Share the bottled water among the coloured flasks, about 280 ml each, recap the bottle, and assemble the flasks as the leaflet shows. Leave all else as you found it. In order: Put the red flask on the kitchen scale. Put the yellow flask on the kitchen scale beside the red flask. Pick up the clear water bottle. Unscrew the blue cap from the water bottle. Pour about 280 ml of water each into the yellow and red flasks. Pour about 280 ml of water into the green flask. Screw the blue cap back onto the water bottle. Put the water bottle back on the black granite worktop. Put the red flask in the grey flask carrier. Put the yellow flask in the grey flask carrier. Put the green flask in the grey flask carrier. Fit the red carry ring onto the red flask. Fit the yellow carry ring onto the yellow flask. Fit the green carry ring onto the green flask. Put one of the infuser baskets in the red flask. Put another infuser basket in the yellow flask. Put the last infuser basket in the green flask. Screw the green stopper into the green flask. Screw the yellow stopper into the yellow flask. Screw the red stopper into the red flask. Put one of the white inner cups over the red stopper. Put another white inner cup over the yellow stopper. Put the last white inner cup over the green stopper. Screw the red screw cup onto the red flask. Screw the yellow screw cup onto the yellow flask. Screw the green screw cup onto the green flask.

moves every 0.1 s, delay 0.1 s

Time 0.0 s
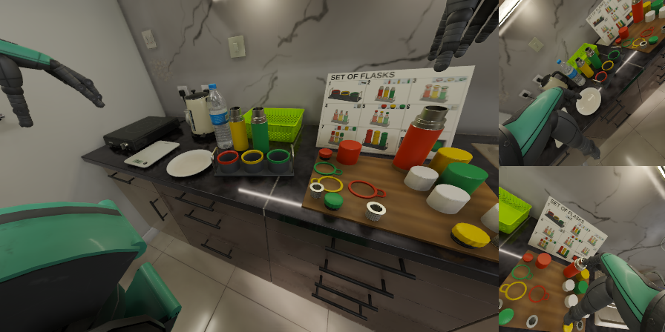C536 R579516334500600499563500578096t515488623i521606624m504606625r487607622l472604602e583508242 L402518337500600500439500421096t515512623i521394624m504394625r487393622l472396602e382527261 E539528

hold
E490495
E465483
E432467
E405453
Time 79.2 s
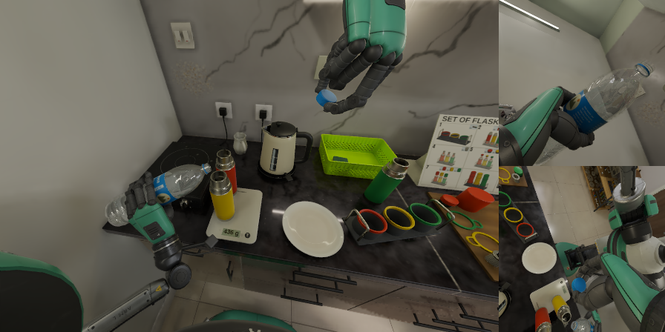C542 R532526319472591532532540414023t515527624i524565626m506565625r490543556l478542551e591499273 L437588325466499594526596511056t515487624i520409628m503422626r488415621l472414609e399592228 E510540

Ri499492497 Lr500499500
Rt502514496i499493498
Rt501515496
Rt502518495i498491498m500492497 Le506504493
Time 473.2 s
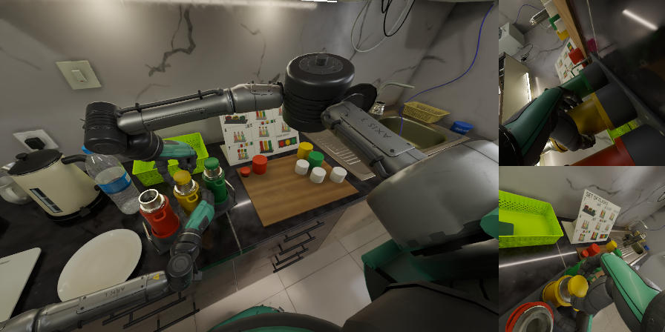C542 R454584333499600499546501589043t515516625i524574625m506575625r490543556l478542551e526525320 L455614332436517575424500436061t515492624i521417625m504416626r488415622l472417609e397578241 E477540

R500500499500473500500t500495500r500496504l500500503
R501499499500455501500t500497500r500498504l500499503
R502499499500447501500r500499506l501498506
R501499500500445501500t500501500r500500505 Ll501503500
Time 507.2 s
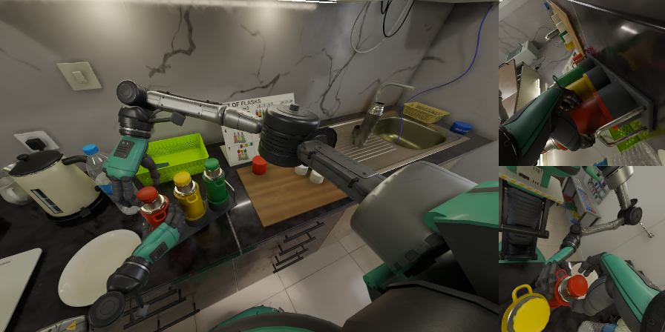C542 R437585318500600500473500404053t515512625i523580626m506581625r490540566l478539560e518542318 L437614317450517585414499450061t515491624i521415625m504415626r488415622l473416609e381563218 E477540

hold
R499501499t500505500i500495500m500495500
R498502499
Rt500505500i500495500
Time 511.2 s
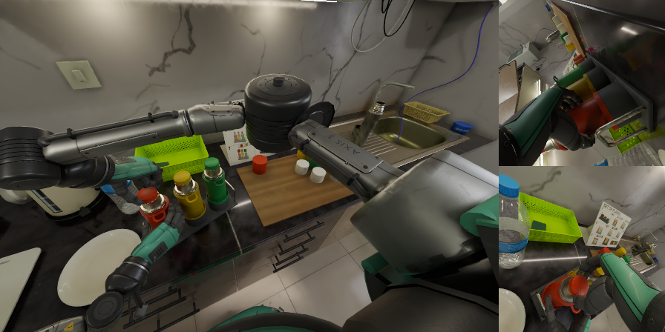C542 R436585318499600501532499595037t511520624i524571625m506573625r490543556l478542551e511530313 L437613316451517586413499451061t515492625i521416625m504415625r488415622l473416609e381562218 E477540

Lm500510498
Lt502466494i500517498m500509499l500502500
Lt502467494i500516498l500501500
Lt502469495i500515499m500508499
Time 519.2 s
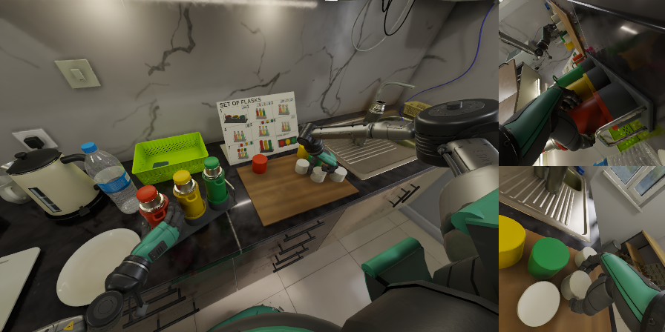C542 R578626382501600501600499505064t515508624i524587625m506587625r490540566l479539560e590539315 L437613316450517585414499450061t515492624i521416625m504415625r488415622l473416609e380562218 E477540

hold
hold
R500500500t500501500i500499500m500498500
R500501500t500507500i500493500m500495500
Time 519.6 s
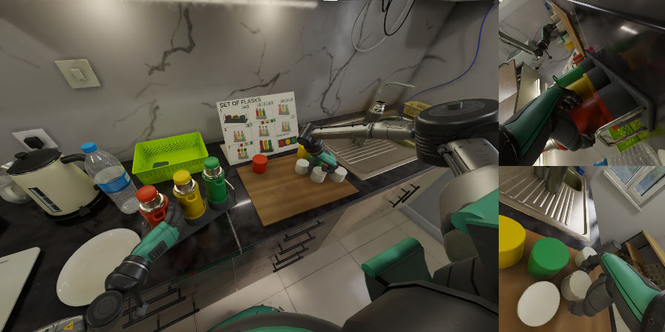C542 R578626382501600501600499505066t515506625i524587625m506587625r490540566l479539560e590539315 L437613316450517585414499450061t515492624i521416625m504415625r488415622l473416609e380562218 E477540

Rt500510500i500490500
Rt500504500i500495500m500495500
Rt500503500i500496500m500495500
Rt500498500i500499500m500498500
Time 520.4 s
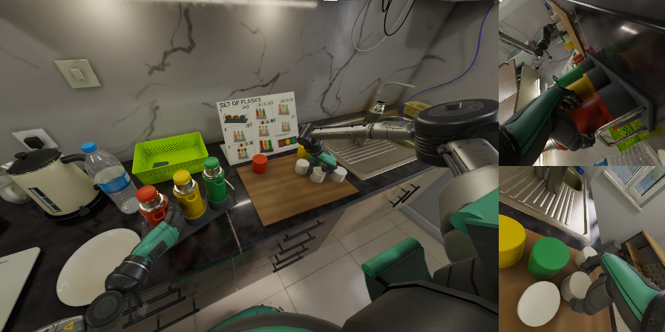C542 R578626382501600501600499505051t515513625i524579625m506580625r490540565l479539558e590538314 L437613316450517585414499450061t515492624i521416625m504415625r488415622l473416609e380562218 E477540

R479481486500493500500t500511499i499492500m500493499r500500497l501500497
R468479478500490500500e509489494
R462479474500488500500m500494499r500500497e505488496
R459481472499487500500t501512498r500500497l500500498
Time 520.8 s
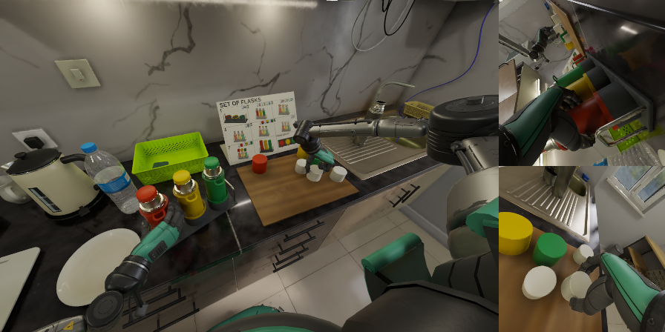C542 R567618375501600501599499517050t515514625i524578626m506579625r490540561l480539555e593534312 L437612316450517585414499450061t515492624i521416625m504415625r488415622l473416609e380562218 E477540

R458481472499487500500
R458483471499487500500
R458481472500487501500t501512499r499501498l500501498e495491504
R458481472500487500500
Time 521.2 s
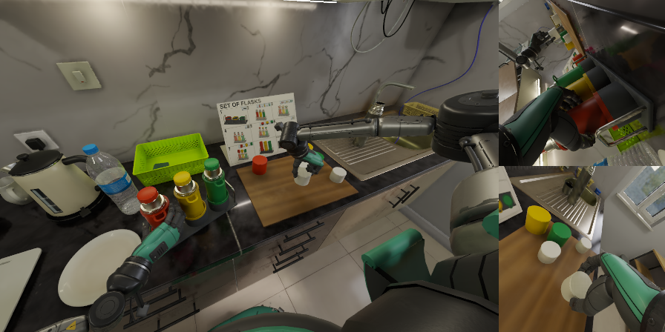C542 R549611363501600501593499535050t515513624i524578626m506579625r491540559l479539553e592532313 L437614316450517585414499450061t515491624i521416625m504415625r488415622l473416609e381563218 E477540

R458481472499487500500
R458481472499487500500r500501499l500501499
R458482472499487500500e480490510
R458482472499486500500e479487510
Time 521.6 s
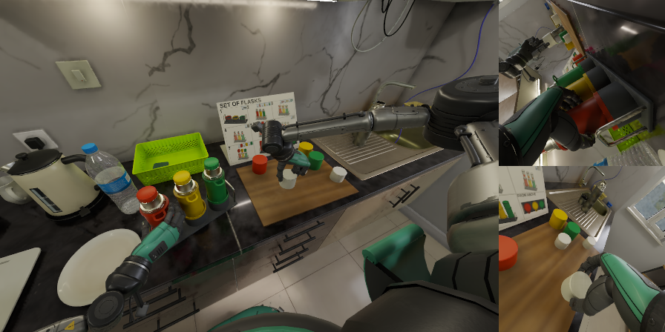C542 R532603351501600501585499553050t515513624i524578626m506579625r490541557l479541552e586528316 L437613316450517585414499450061t515491624i521416625m504415625r488415622l473416609e381562218 E477540

R458481472499486500500r500501499l500501499e476488510
R458481472500487500500e474488510
R458482472500487501500
R458481472499487501500
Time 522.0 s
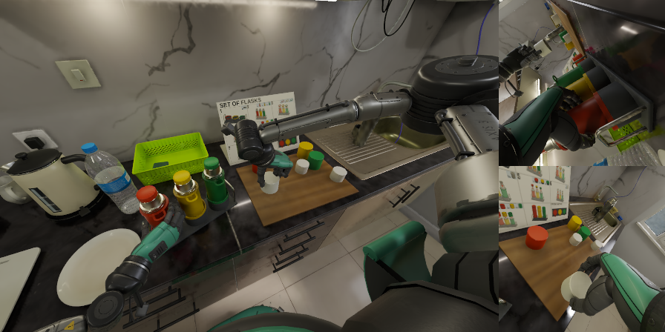C542 R513595339501600501573499569050t515513624i524578626m506579625r490542556l478542551e574523320 L437613316450517585414499450061t515491624i521416625m504415625r488415622l473416609e381562218 E477540

R458481472499487500500e463479505
R458481472499487500500e460472501
R458481472500487500500e460470497
R458482472500487500500e461475495
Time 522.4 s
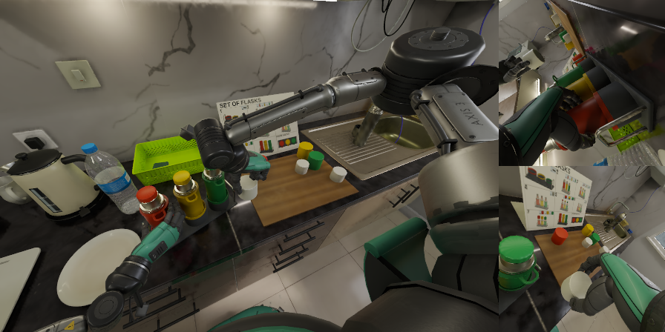C542 R495587327501600500558499582050t515513624i524578626m506579625r490542556l478542551e557513321 L437613316450517585414499450061t515491624i521416625m504415625r488415622l473416609e381562218 E477540

R458481472499487500500e462481494
R458481472499487500500e463478489
R458481474500486501500e464479486
R457482476500486501500e466487487
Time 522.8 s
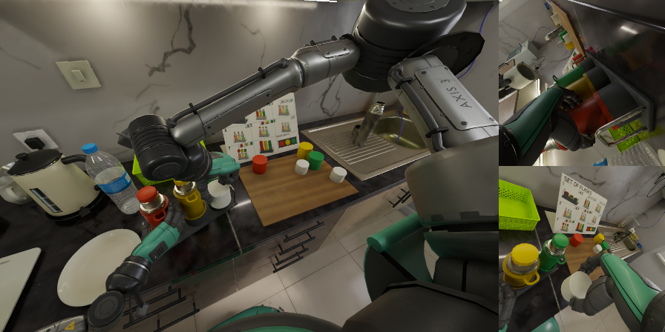C542 R477579315501600501541499591050t515513624i524578626m506579625r490542556l478542551e541503317 L437613316450517585414499450061t515491624i521416625m504415625r488415622l473416609e381562218 E477540

R454481483499487500500e468493489
R451482492499488500500e469497490
R450483503500488501500e472500491
R451486513500489501500e475503492
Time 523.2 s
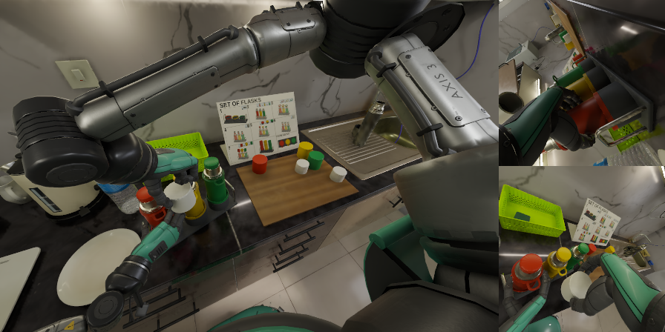C542 R457571309501600500523500597050t515513624i524578626m506579625r490542556l478542551e527502312 L437613316450517585414499450061t515491624i521416625m504415625r488415622l473416609e381562218 E477540

R454492519500491501500e476506492
R458497521500492501500e478513496
R471505516501494501500e484517501
R486512509501497501500e491517504
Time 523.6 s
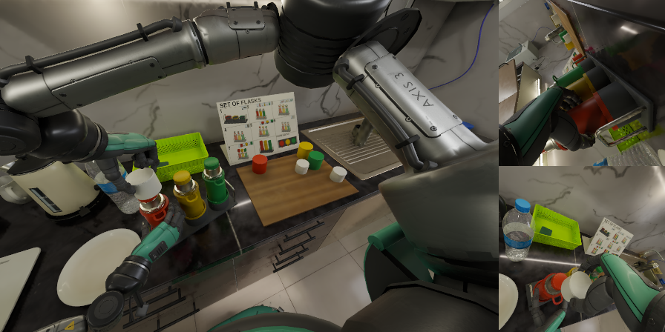C542 R438568316501600500510500600050t515513624i524578626m506579625r490542556l478542551e517506310 L437613316450517585414499450061t515491624i521416625m504415625r488415622l473416609e381562218 E477540

R496510504e497512504 Li499515498m501508499r499504500l500503501
R500504502
hold
Ll500501500
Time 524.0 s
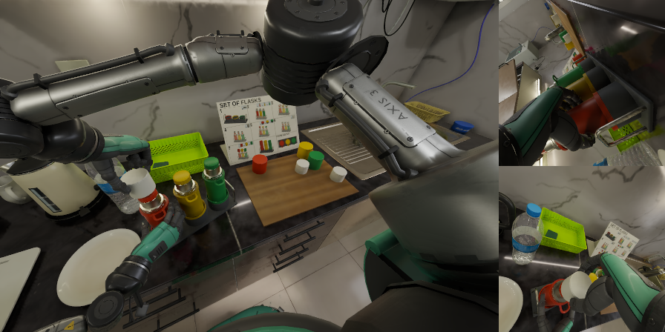C542 R436571317500600500508500600050t515513624i524578626m506579625r490542556l478542551e516509311 L437613316450517585414499450061t515491624i521416625m504415625r487415622l472416609e380562218 E477540

hold
hold
hold
Lt501471496l500502500
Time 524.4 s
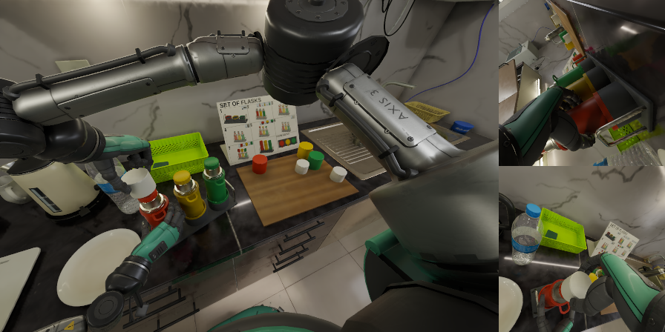C542 R436571318500600501508499600050t515513624i524578626m506579625r490542556l478542551e516509311 L437613316450517585414499450061t515491624i521416625m504415625r487415622l473416609e381562218 E477540

hold
hold
hold
hold
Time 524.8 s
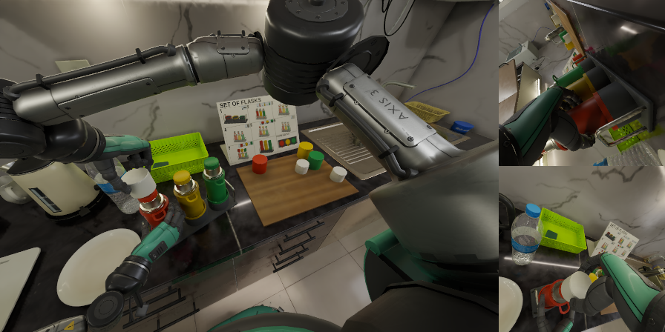C542 R436571318500600501508499600050t515513624i524578626m506579625r490542556l478542551e516509311 L437613316450517585414499450061t515492624i521416625m504415625r487415622l473416609e381562218 E477540

hold
Lt501468495i500516499l500503501
Lt502467494m501509499
hold
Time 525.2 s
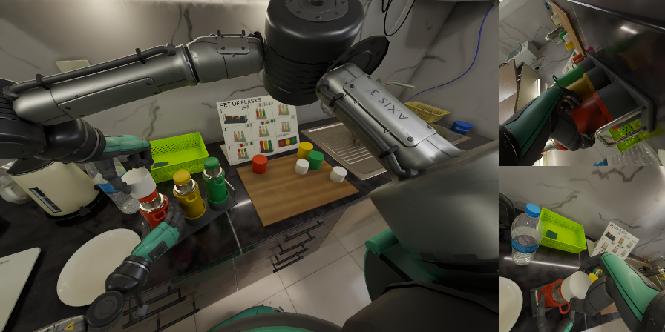C542 R436571318500600501508499600050t515513624i524578626m506579625r490542556l478542551e516509311 L437613316450517585414499450061t515491624i521416625m504415625r487415622l473416609e381562218 E477540

Li499517498l500501500
Lt501468494
Li499516498
R500501500
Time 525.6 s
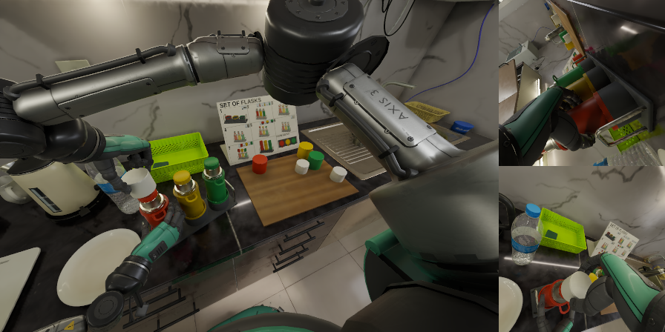C542 R436571318500600501508499600050t515513624i524578626m506579625r490542556l478542551e516509311 L437613316450517585414499450061t515491624i521416625m505415626r487415622l473416609e381562218 E477540

R500505501500500502500 Lt501470495m500508499r501504499l500502500
R501509501501500503500 Li500515499
R501511501 Lt501471496
R501513500500500501500 Lt501472496l500503501
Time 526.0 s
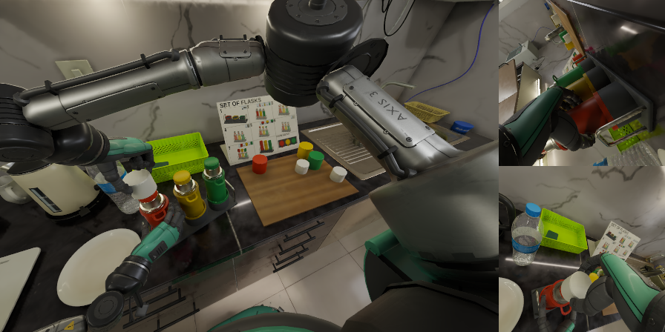C542 R436574318498600501508499600050t515513624i524578626m506579625r490542556l478542551e517511312 L437613316450517585414499450061t515491624i521416625m504415626r488415621l473416609e381562218 E477540

R500517500
R500520500
R500520500 Lt501471496l500501500
R500516500 Lt501470495
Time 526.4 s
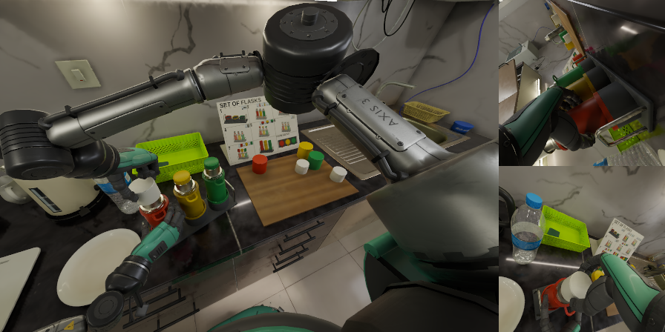C542 R436582318497600501508499600050t515513624i524578626m506579625r490542556l478542551e516515313 L437613316450517585414499450061t515492624i521416625m504415626r488415621l473416609e381562218 E477540

hold
R500502499
Lt501469495i499516499r500505500l500502500
hold
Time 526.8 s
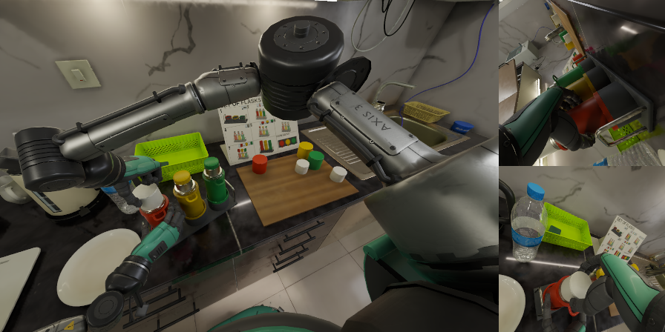C542 R436585318497600501508499600050t515513624i524578626m506579625r490542556l478542551e516516313 L437613316450517585414499450061t515491624i521416625m504415626r488415621l473416609e381562218 E477540

hold
Lt502468494i500517498m500509498l500503501
Lt502467494
Rt501508499i500496499m500497500r500501500
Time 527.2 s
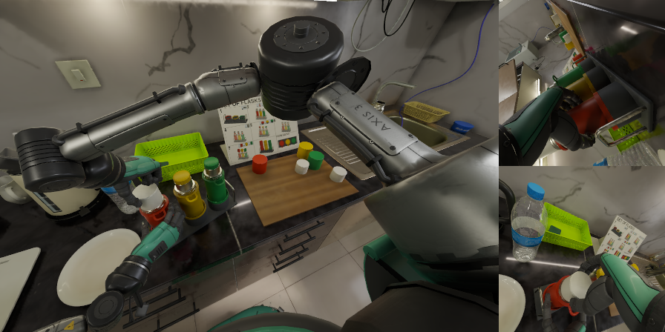C542 R436585318497600501508499600050t515513624i524578626m506579625r490542556l478542551e516516313 L437613316450517585414499450061t515491624i521416626m504415625r488415621l473416609e381562218 E477540

R500500500t500502500i500499500m500499500r500501500 Ll500501500
R500499500t500499500i500501500m500501500r500499500
Rt500499500i500502500m500502500r500499500 Lt501468494i499516498m500508499
Rt500498500i500502500m500502500
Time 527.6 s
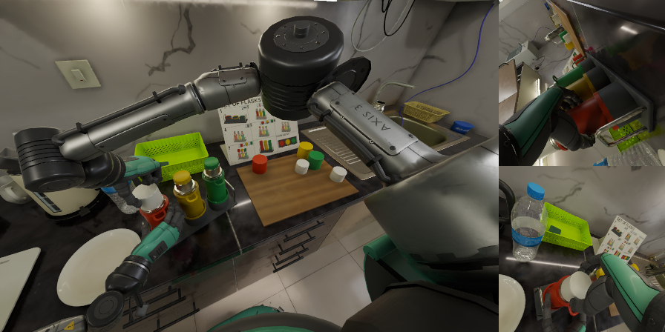C542 R436585318497600501508499600053t515512624i524579626m506580625r490542556l478542551e516516313 L437613316450517585414499450061t515492624i521416625m504415625r488415621l473416609e381562218 E477540

Rt500498500i500503500m500503500 Lt501469495l500502500
R500497500t500494500i500508500m500506500r500499502l500499501
R501488500t500489500i500512500m500512500r500499506l500499503e502491498 Lt501471496i500515499r500504500
R506479498500499500500i500511500l501498506 Ll499503501
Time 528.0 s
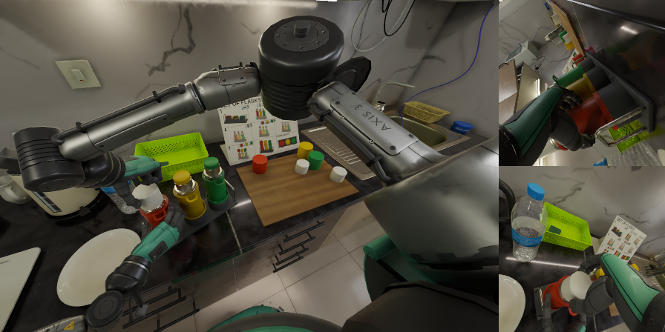C542 R436584318497600501508499600059t515510624i524583626m506584625r490542556l478542551e516515313 L437613316450517585414499450061t515491624i521416625m504415625r488415622l473416609e381562218 E477540

R520475492500497500500l500499504 Lt501472496i500514499
R533479488500496500500r500500502 Lt501471496
R539490486500495500500r500500502l500500502 Lt502470495i500515499l500501500
R541502488500494499500 Lt502469495i500516499
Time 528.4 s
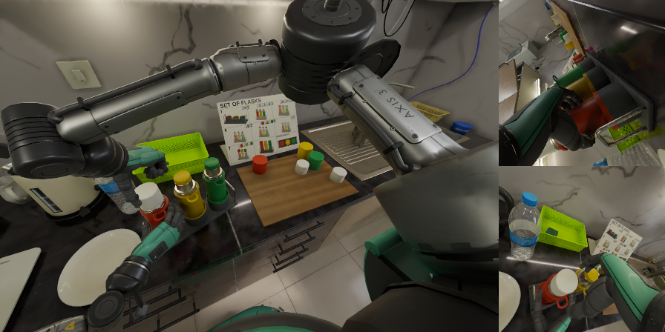C542 R446575315496600501504499600079t515500624i524594626m506594625r490541562l478540556e528509316 L437613316450517585414499450061t515492624i521416625m504415625r487415622l472416609e381562218 E477540

R545510494500493499500r500500502e541496510 Lt502468494i499516498
R549513502499492499500r500500502l500500502e549499509 Lt502467494i499517498m500509499l500502500
R550515513499490499500e557504508
R548516522500489499500r500500502e561510505 Lt502468494
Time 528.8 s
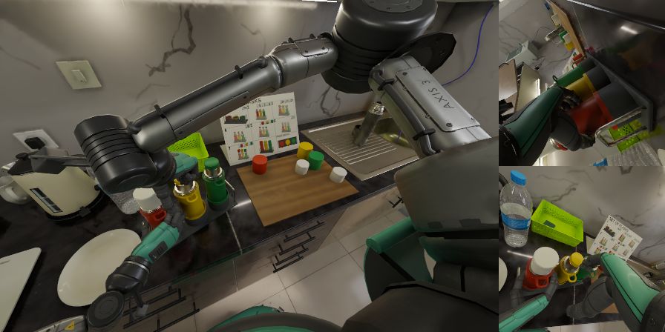C542 R465579313497600501492499600079t515500624i524594626m506594625r490541565l478540558e548508320 L437613316450517585413499450061t515491624i520416625m504415625r487415622l472416609e381562218 E477540

R544515529500490499500l501500501e563513501 Lt502469495i500516499l500503501
R542516532500490499500l501499501e562516495
R540516534500489499500e562519490
R540516534500489500500e559521484 Lt501470495i500515498m500508499l500501500
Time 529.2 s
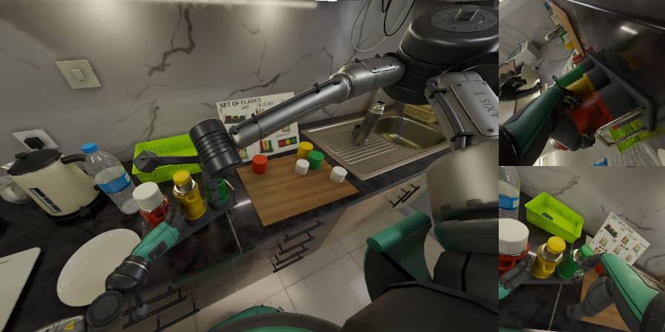C542 R484586326498600500476499597079t515500624i524594626m506594625r490541566l479539559e575515318 L437613316450517585414499450061t515491624i521416626m504415626r487415622l472416609e381562218 E477540

R541516535500490500500e554522479
R541516535500490500500e550522475
R540516534500490499500e546528474
R540515535501490499500 Lt501471496l500502500
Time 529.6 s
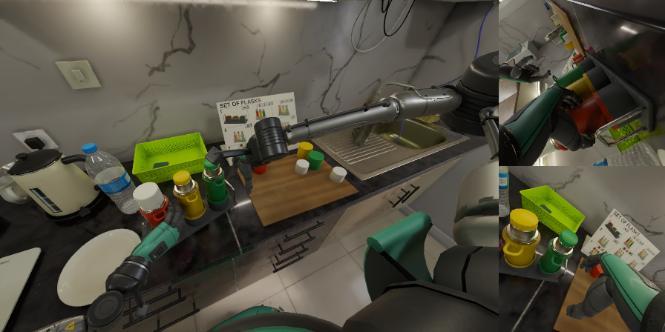C542 R501593341498600499461500592079t515500624i524594626m506594625r490541566l479539560e597525308 L437613316450517585414499450061t515491624i521416625m504415625r487415622l472416609e380562218 E477540

R541516535501489500500
R541516535500489500500 Lt501472496i499514499
R541515535500489499500 Ll500503501
R541516534501489499500
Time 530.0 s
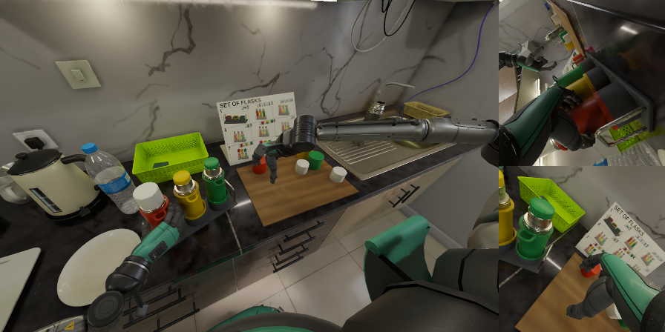C542 R518600356498600499447500585079t515500624i524594626m506594625r490541566l479539560e608533298 L437613316450517585414499450061t515492624i521416625m504415626r487415622l473416609e380562218 E477540

R540516534501490500500 Lt501470495i500515499
R540516535500490500500 Lt501469495l500501500
R540515535500489499500
R541515535501489499500
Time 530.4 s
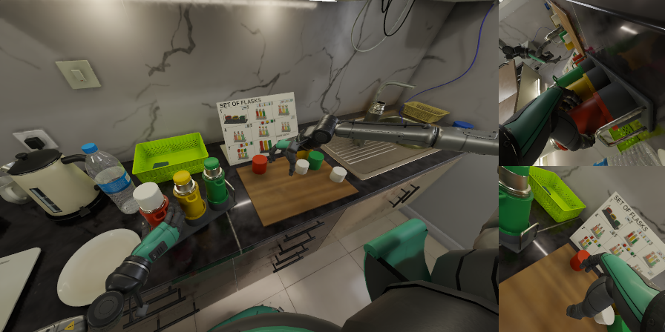C542 R536607371499600499435500576079t515500624i524594626m506594625r490541566l479539560e610536296 L437613316450517585414499450061t515492624i521416625m504415626r487415622l472416609e381562218 E477540

R540515534501489500500
R540515534501489500500
R539515533501489499500
R535514531501490499500
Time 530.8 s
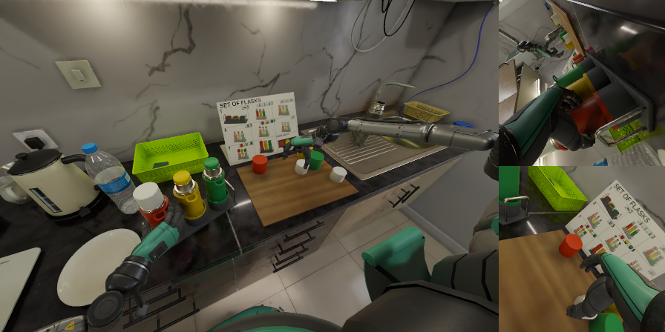C542 R553614385500600499424500565079t515500624i524594626m506594625r490541566l479539560e605537302 L437613316450517585414499450061t515491624i521416625m504415626r487415622l473416609e381562218 E477540

R526510523501493500500
R517506515501495500500
R508502507
R502500502
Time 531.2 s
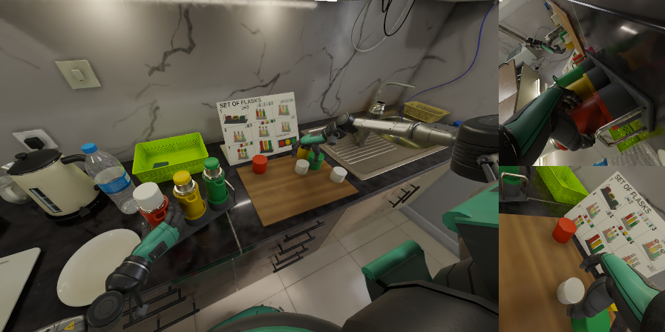C542 R563618394500600500418500557079t515500624i524594626m506594625r490541566l479539560e600540306 L437613316450517585414499450061t515491624i521416625m504415626r487415622l473416609e381562218 E477540

hold
hold
hold
hold
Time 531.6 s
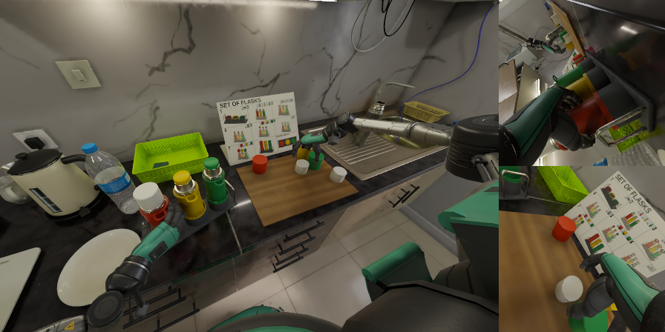C542 R563618394500600500418500557079t515500624i524594626m506594625r490541566l479539560e600540307 L437613316450517585414499450061t515491624i521416625m504415626r487415622l473416609e381562218 E477540

hold
hold
hold
hold
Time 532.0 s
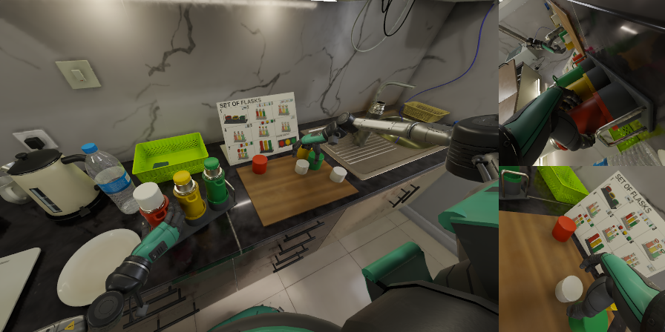C542 R563618394500600500418500557079t515500624i524594626m506594625r490541566l479539560e600540306 L437613316450517585414499450061t515491624i521416625m504415626r487415622l473416609e381562218 E477540

hold
hold
hold
hold
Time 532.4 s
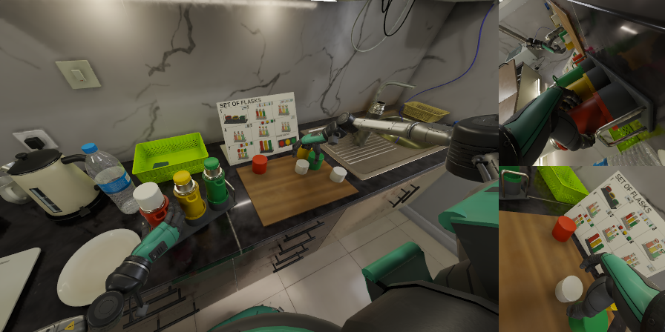C542 R563618394500600500418500557079t515500624i524594626m506594625r490541566l479539560e600540306 L437613316450517585414499450061t515491624i521416625m504415626r487415622l473416609e381562218 E477540

hold
hold
hold
hold
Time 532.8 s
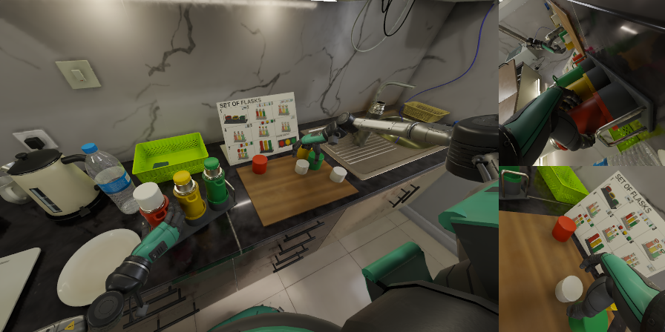C542 R563618394500600500418500557079t515500624i524594626m506594625r490541566l479539560e600540306 L437613316450517585414499450061t515491624i521416625m504415626r487415622l473416609e381562218 E477540

hold
hold
R501505500t500504500i500498499m500496500
R501510500t500505500i500497499m500495500
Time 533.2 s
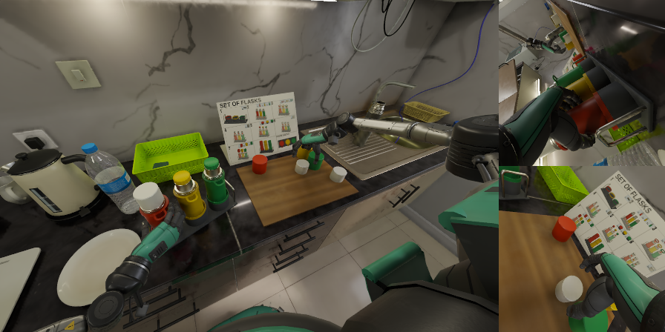C542 R564618394500600500418500557079t515500624i524594626m506594625r490541566l479539560e600540307 L437613316450517585414499450061t515491624i521416625m504415626r487415622l473416609e381562218 E477540

R500514500t500505500i500496500m500495500
R500515500t500502500i500498500m500499500
R500514500t500507500i500496500m500497500r500500498l500500499
R500511500500501499500t500502500i500499500m500499500r500499500l500501500
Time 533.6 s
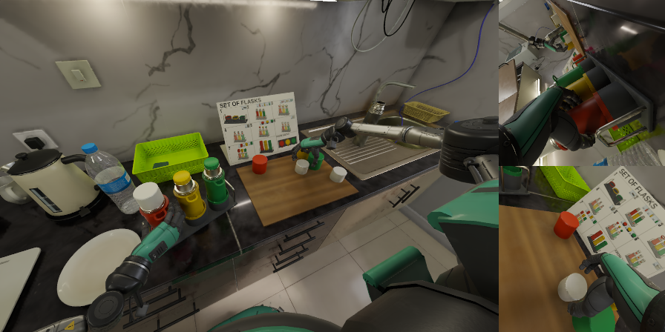C542 R564624394500600500418500557070t515505624i524590625m506589625r490541566l479539560e598543308 L437613316450517585414499450061t515491624i521416625m504415626r487415622l473416609e381562218 E477540

R500506500t500506500i500497500m500496500r500500499l500500499
R500502499500500500500t500498500i500499500m500499500r500500501l500500501
hold
Rm500501500
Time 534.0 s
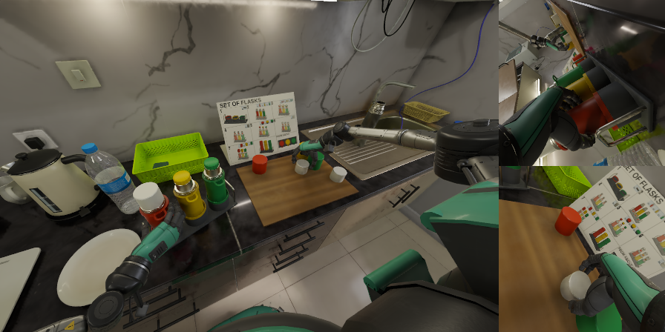C542 R564627394501600500418501557063t515508624i524587625m506586625r490540566l479539559e598544308 L437613316450517585414499450061t515491624i521416625m504415626r487415622l473416609e381562218 E477540

hold
hold
R500500500t500501500i500498500m500499500
R500501500t500505500i500494500m500495500
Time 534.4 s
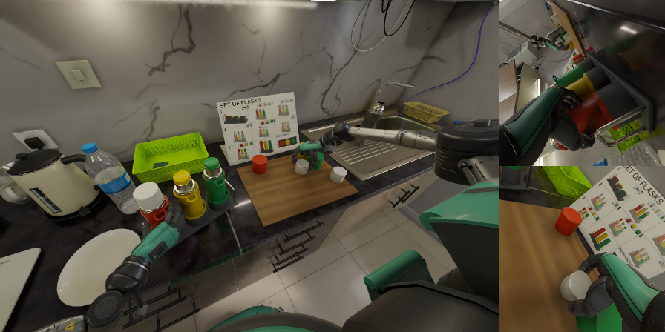C542 R564627394501600500418501557066t515506624i524587625m506587625r490540566l479539560e598544308 L437613316450517585414499450061t515491624i521416625m504415626r487415622l473416609e381562218 E477540

hold
Rt500505500i500494500m500495500
Rt500505500i500495500m500495500
Rm500495500
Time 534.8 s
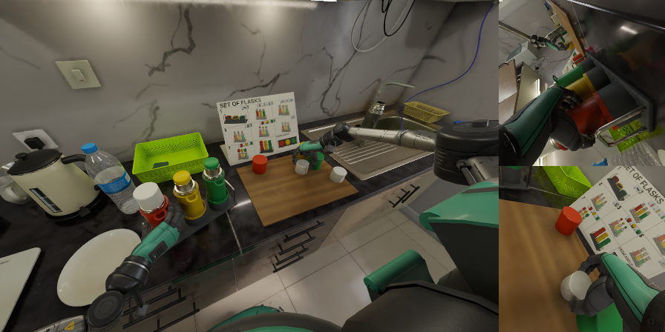C542 R564627394501600500418501557055t515511624i524580625m506582625r490540566l479539560e598544308 L437613316450517585414499450061t515491624i521416625m504415626r487415622l473416609e381562218 E477540

Rt501500500i499500500m501500500
R499498500t501505500i499498500m500499500r500500499l500500499 Li499516499m501509499l499502500
R496492497t501510499i499496500m500498499r500500497l501500497e502492500
R491485492t500512499i500494500m500495499
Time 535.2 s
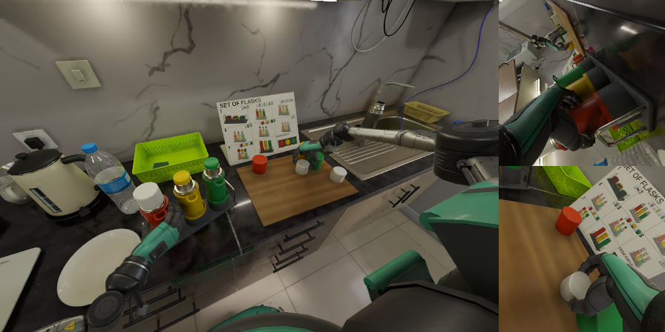C542 R563626394501600500418501557053t515512624i523580625m506580625r490540566l479539560e598543308 L437613316450517585414499450061t515492624i521416625m504415626r487415622l472416609e381562218 E477540

R480478482r500500497 Lt501468494i500516498l500503501
R470475473t500511499i500492499m500493499r500500497l501500497
R463474468 Lt502467494
R461475467r499500497 Lt501468494l500502500
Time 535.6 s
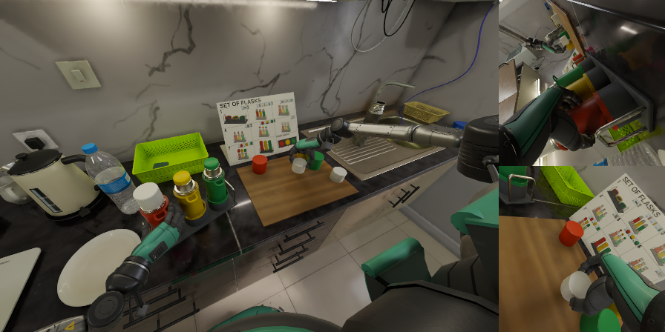C542 R554617386501600500418500557051t515513624i524579625m506579625r491540562l479539556e605537302 L437613316450517585414499450061t515491624i521416625m504415626r487415622l472416609e381562218 E477540

R461476466t501512499r499500497l500500498
R461476466 Lt501470495l500501500
R461477466m500495499r500501497l500500498
R461476467 Lt501471496i499515499m500508499l499502500
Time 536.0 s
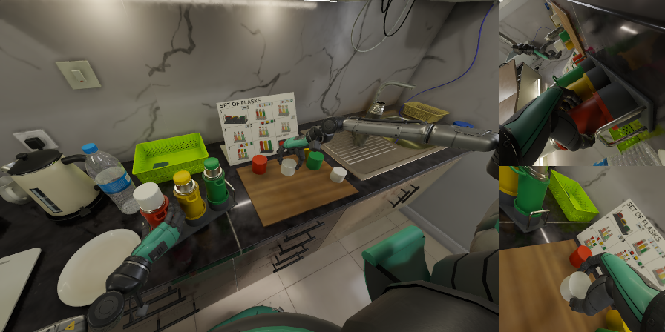C542 R537607371501600501418500557050t515513624i524578625m506579625r490540559l479539554e609536297 L437613316450517585414499450061t515491624i521416625m504415626r487415622l472416609e381562218 E477540

R461476467 Lt501472496i499514499
R461477466r500501498l500501499e497491504 Lm500507499e500500501
R461476466 Li500514499l500503501
R461476467499500500500
